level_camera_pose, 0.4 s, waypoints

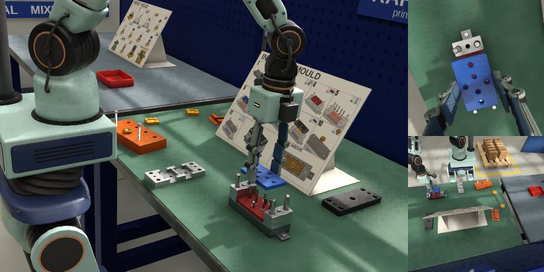R 163 427 860, -2 100 1, 84 1 53, 55. Base. Camera 548, 3 39 92, 100 -8 0
R541607465498600501584501553055 B500500500

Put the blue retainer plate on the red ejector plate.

R541613464499600501584500554045
